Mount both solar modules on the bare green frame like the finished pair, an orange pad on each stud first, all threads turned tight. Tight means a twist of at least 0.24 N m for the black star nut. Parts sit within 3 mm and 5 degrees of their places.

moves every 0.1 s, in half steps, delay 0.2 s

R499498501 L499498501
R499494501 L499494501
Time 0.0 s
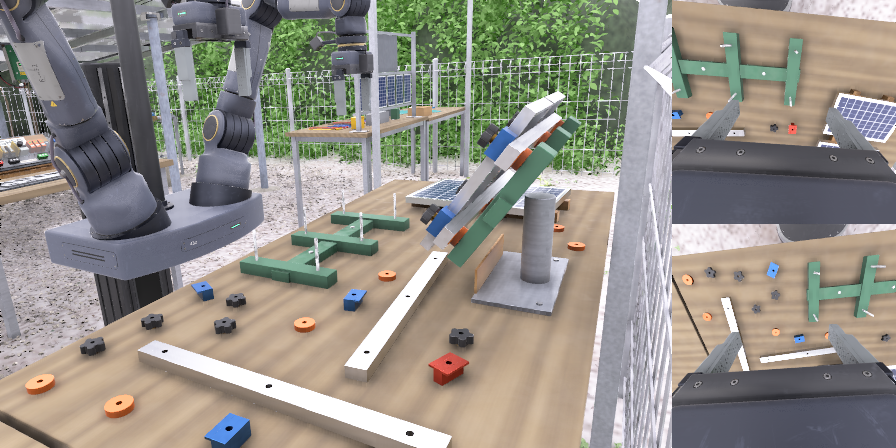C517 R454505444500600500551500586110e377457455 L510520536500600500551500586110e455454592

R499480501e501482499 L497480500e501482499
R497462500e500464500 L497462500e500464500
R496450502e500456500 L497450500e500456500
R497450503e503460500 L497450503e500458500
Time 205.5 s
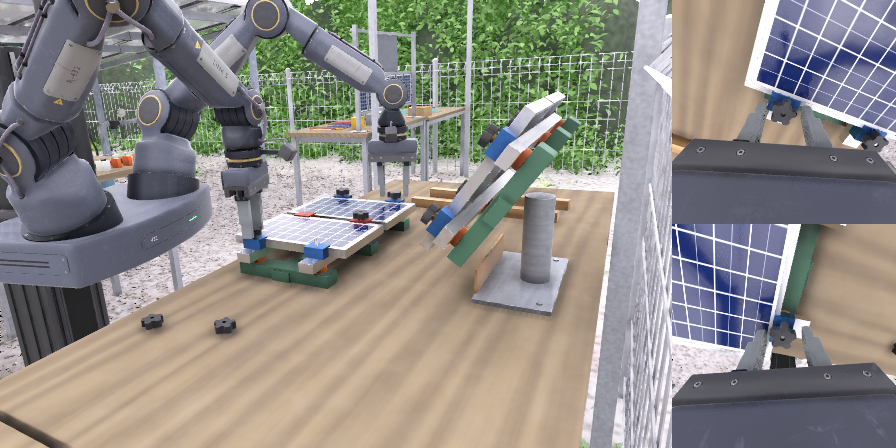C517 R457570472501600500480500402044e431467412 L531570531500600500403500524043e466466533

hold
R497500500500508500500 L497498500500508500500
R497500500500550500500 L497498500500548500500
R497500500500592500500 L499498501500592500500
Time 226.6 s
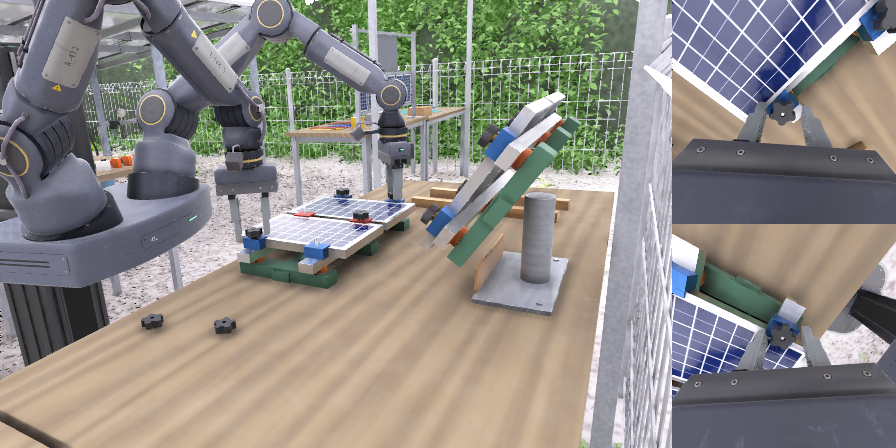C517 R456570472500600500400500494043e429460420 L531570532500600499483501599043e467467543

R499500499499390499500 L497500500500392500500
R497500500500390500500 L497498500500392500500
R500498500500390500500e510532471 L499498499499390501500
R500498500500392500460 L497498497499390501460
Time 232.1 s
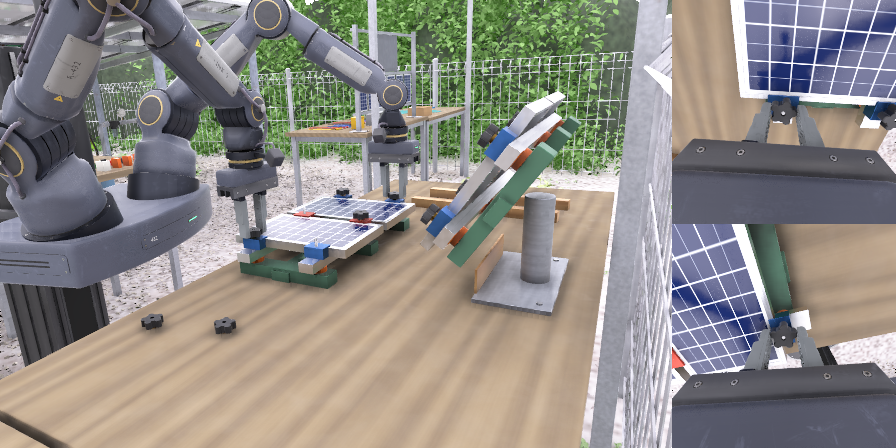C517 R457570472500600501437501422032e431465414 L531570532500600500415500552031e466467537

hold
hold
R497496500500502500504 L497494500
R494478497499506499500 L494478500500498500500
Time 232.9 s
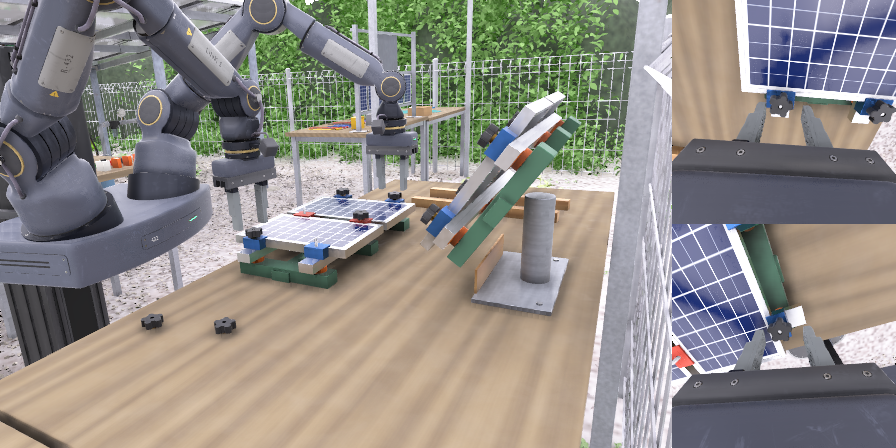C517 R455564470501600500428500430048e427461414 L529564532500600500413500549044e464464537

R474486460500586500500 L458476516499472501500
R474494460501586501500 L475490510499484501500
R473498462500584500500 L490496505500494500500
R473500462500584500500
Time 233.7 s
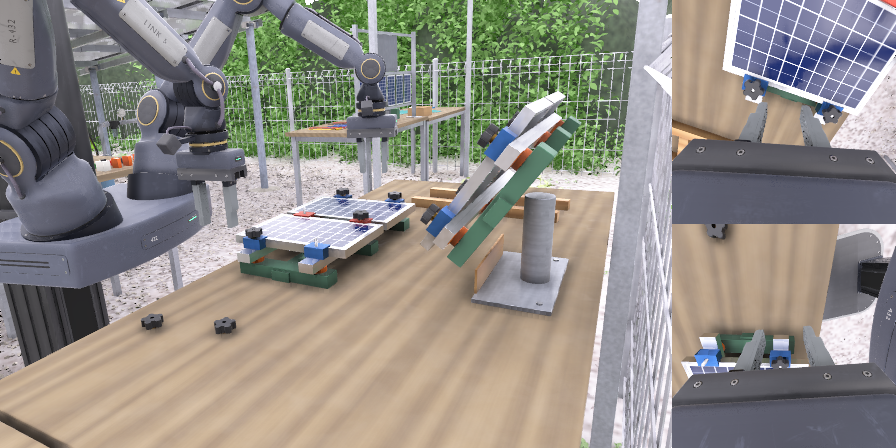C517 R445560454501600500408501540048e405447413 L520556536500600499404500527041e454453539

R473500462500586500500
R471500460501586501500
R474498460501584501500
R474498460500584500500
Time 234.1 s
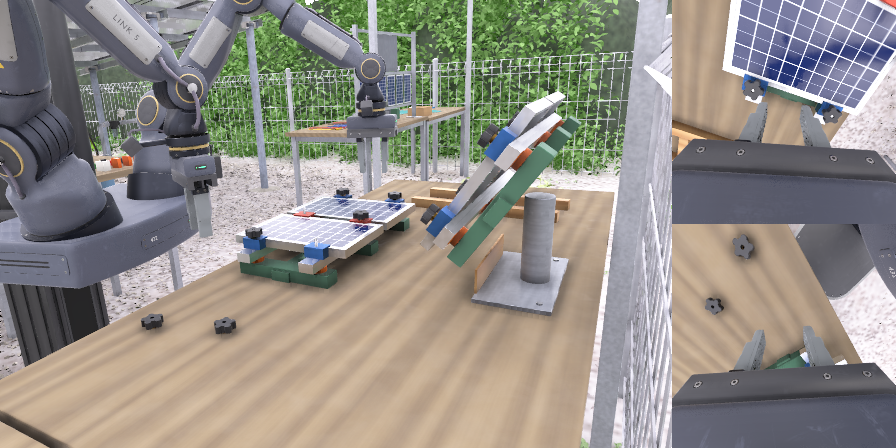C517 R439560445501600500458500591048e396443414 L520556536500600499404500527041e454453539

R473500462500584500500
R471502463499584501500
R473504462499584501500
R473508462500584500500
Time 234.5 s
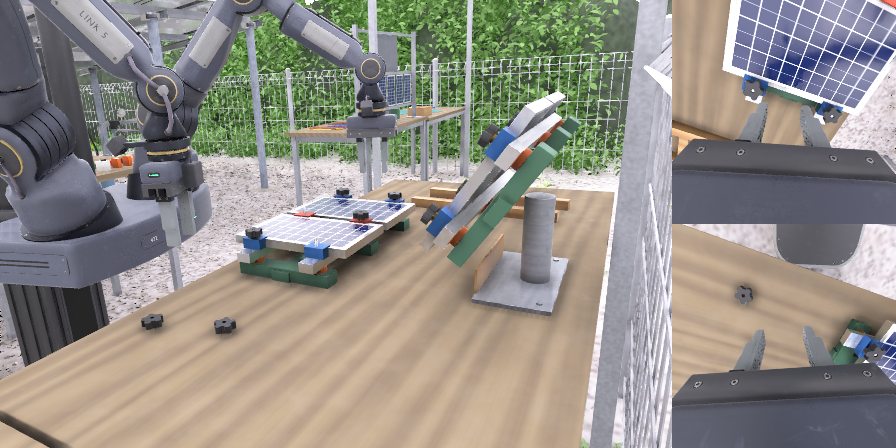C517 R433560436501600501521499598048e388441415 L520556536500600499404500527041e454453539

R473512462500584500500
R473522462500584500500
R473534462500582500500e514508488
R477554466500574500500
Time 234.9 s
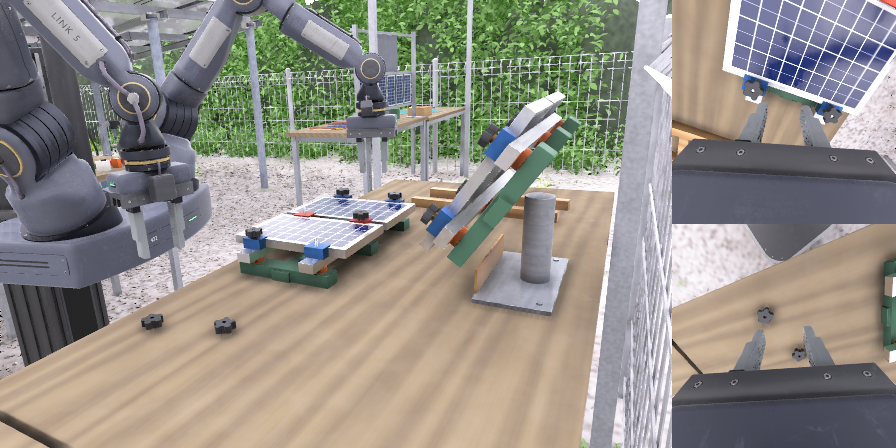C517 R428562427500600500576499565048e384440416 L519556536500600499404500527041e454453539

R480566471500562500500
R486560485500538500500
R494544495500516500500
R499524499499506499500
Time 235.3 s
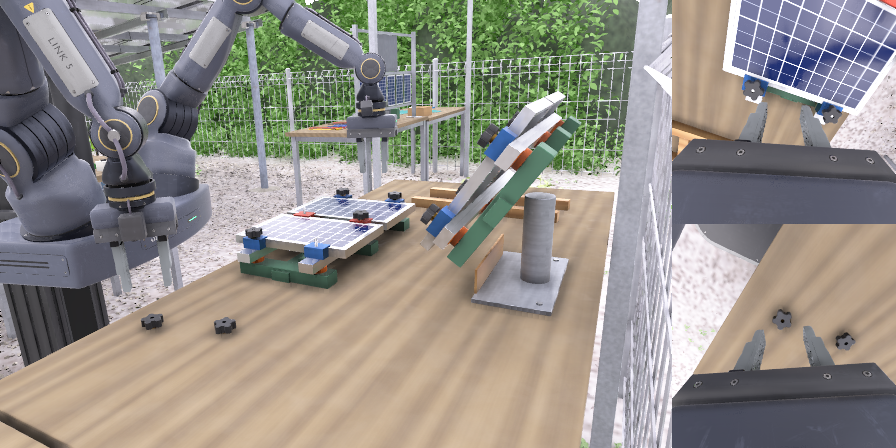C517 R423575420500600501598500519048e392443413 L520556536500600499404500527041e454453539

R499510499
hold
hold
R499500501
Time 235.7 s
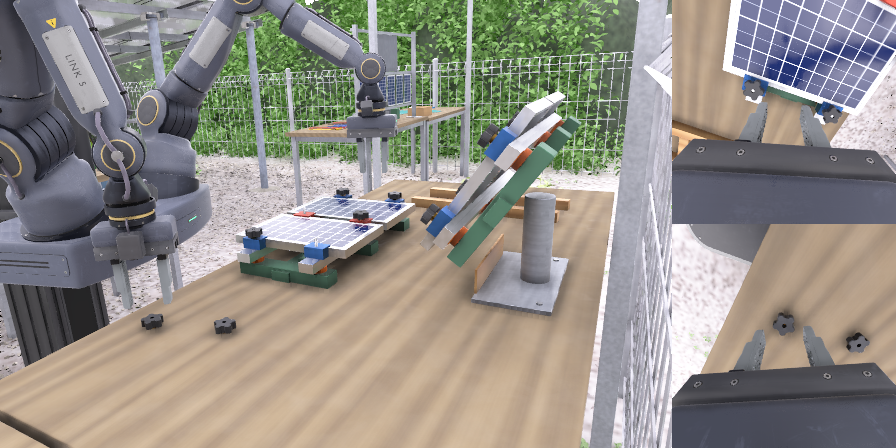C517 R423580420501600500599499515048e402446413 L520556536500600499404500527041e454453539

hold
hold
hold
R499510501
R499522501500500503500
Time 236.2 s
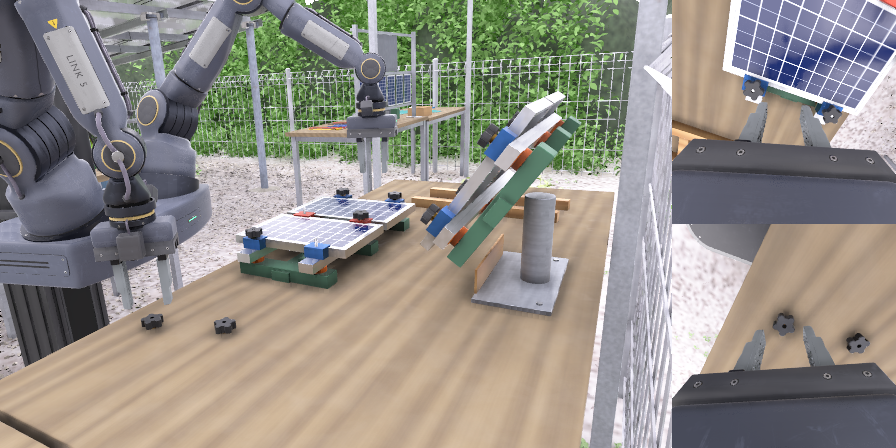C517 R423580420501600500599499515048e402446413 L520556536500600499404500527041e454453539

R497528500
R499530501
R496526502
R497518500500500500460
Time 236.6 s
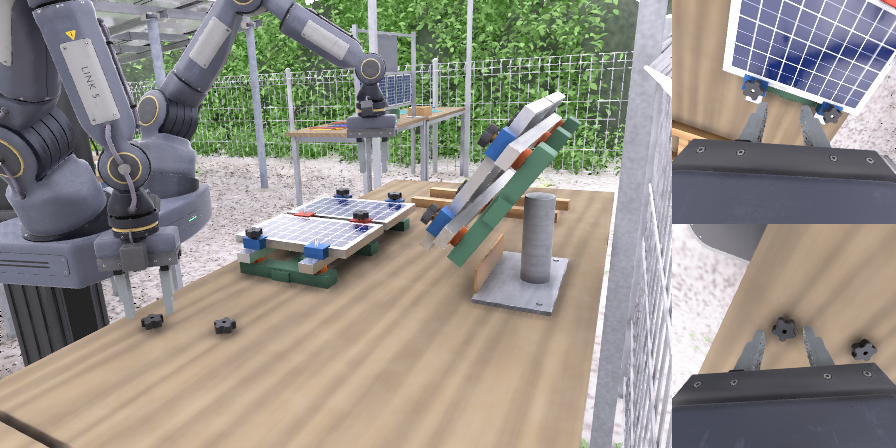C517 R423585420499600500599501515048e409448414 L520556536500600499404500527041e454453539

R497508500500500500460
R499502501499500499460
hold
R499500501500500500460
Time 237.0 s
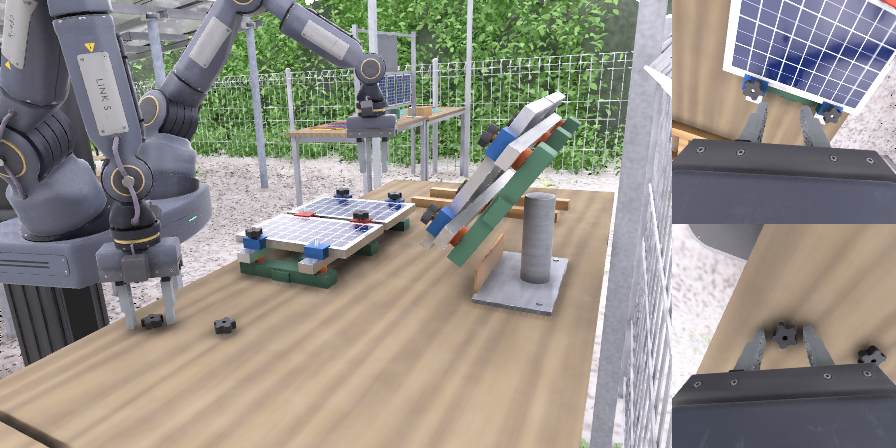C517 R423588420499600500599501515047e416452416 L520556536500600499404500527041e454453539

R497500500
R499496501
R504484504
R516470512500498500500
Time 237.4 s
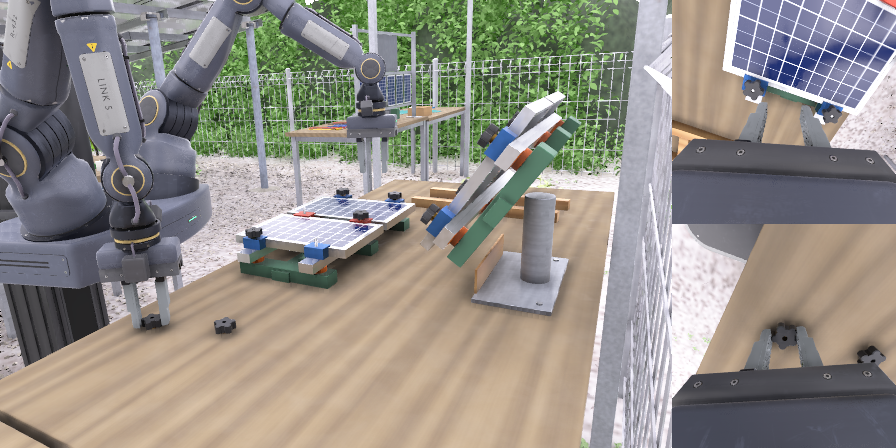C517 R423588420500600500599500515031e417452417 L520556536500600499404500527041e454453539

R543466530500492500500
R569466549500486500500e489494498
R587466559500484500500
R592466562501482499500
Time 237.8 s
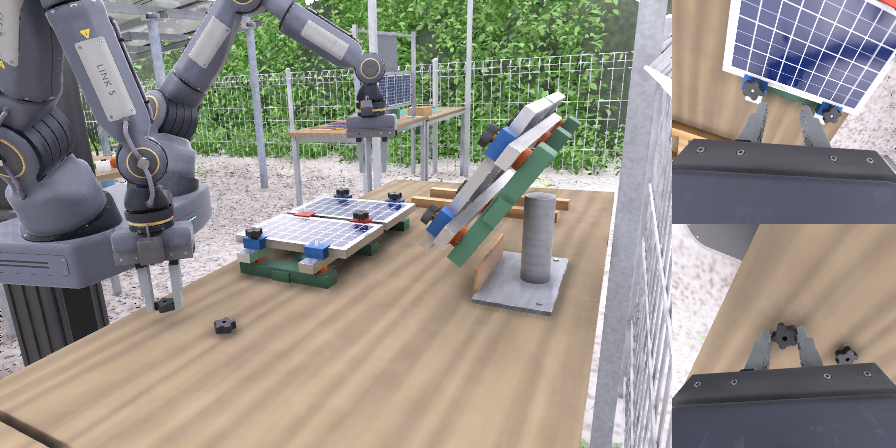C517 R430582425499600500598501519031e411448416 L519556536500600499404500527041e454453539

R591468563501482499500
R588466566501482499500
R583466572500482500500
R579464579500482500500
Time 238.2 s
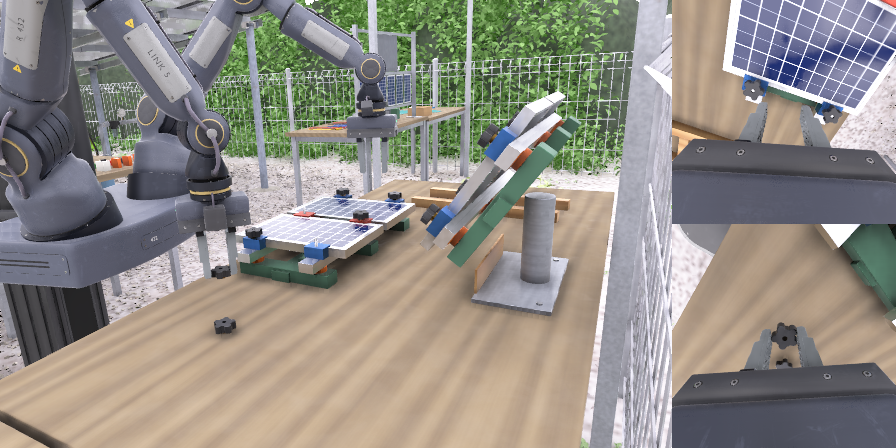C517 R450575438499600500595501532031e414449418 L520556536500600499404500527041e454453539

R567464584501480499500
R558464590501480499500
R550464597501482499500e535514539
R541464601500482500500e532514542
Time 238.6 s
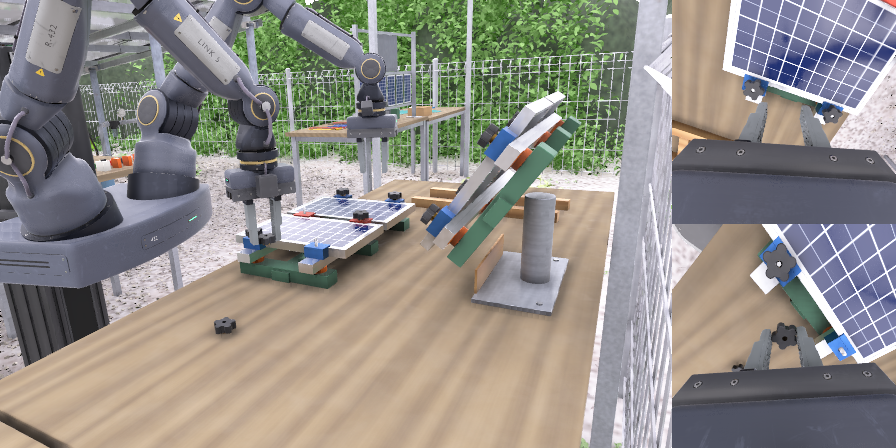C517 R465568454499600500590501544031e421451425 L520556536500600499404500527041e454453539

R530464608500480500500e530512551
R520464607501482499500e524512554
R516464611501482499500e523512558
R513466608500482500500e523516558
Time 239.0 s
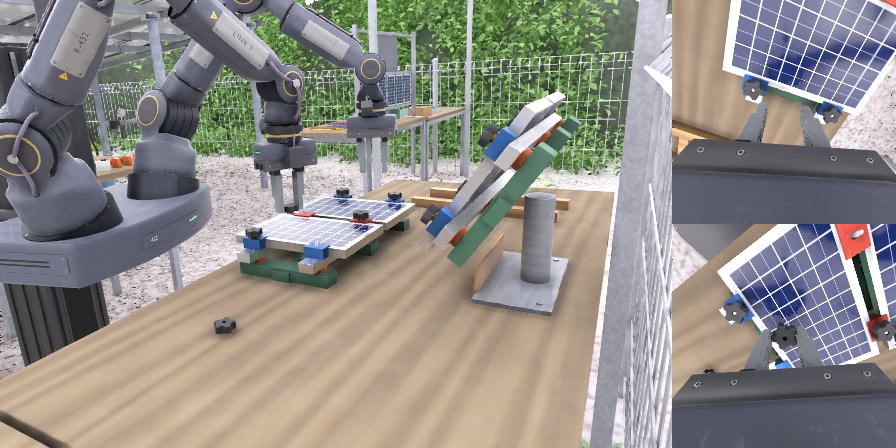C517 R475559480499600500581501558031e428454436 L520556536500600499404500527041e454453539

R511468601500484500500
R509474586501486499500
R505490561501490499500
R502504540501494499500
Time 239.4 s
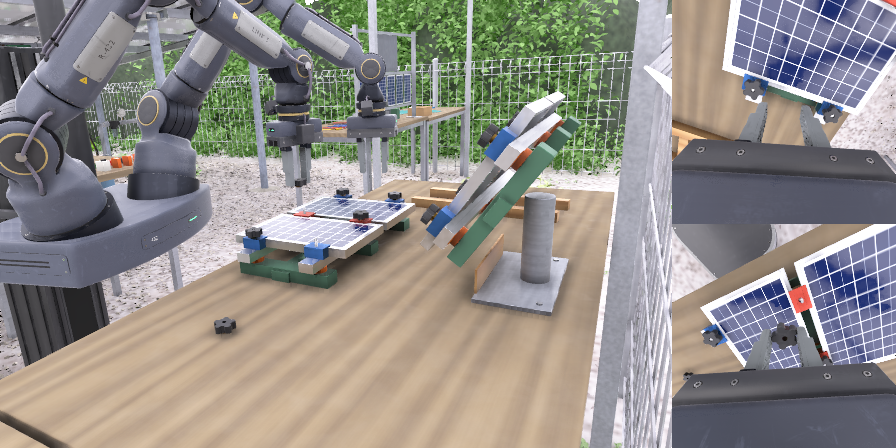C517 R477553501499600500574501567031e432457449 L520556536500600499404500527041e454453539

R501508517
R500504503500498500500
R499502499
hold
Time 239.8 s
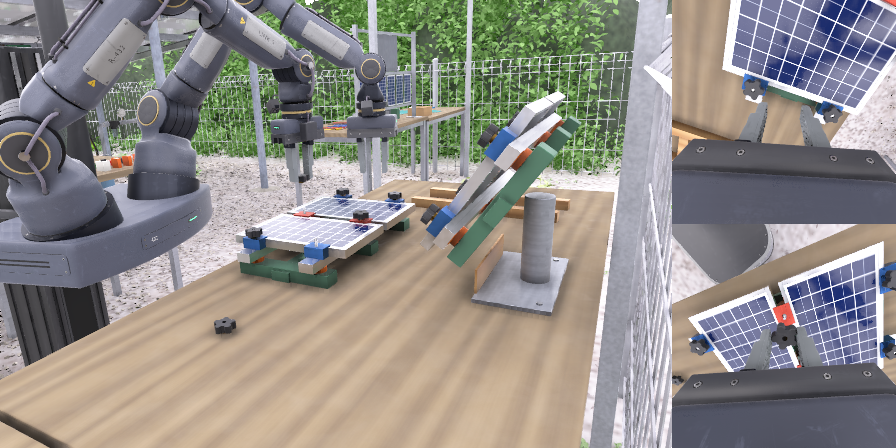C517 R478553510500600500571500571031e434459455 L520556536500600499404500527041e454453539

hold
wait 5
R497518497
R498538496500500497500
R500546497
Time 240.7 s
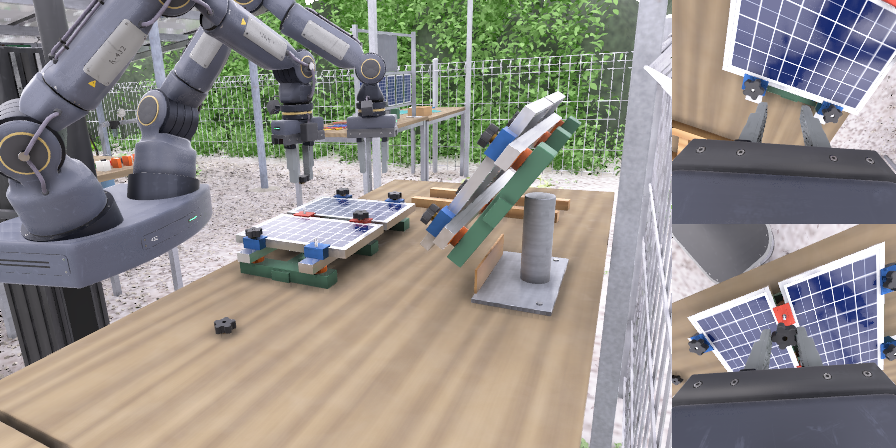C517 R479553510499600500570500571031e434460456 L520556536500600499404500527041e454453539

R499542499
R499534499
R499524499
R497518497
